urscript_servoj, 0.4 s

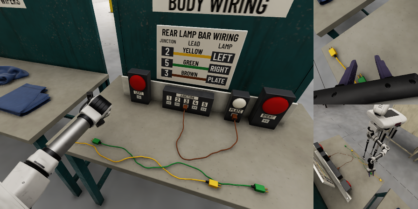R joints -107 83 87 102 133 80 -71, 560 557 89, 18 61 -77, 96 -27 1, 46. Torso joints 620. Base. Camera 246 41 604, 69 38 -62, 48 -88 0
servoj([-1.8736, 1.4446, 1.5176, 1.7857, 2.3276, 1.3983, -1.2385])
rq_move(149)
set_torso([0.620])
set_base([0.000, 0.000, 0.0000])

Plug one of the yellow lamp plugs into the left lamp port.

servoj([-1.9196, 1.4191, 1.5376, 1.6259, 2.3892, 1.3806, -1.2795])
set_base([0.000, 0.000, 0.0002])
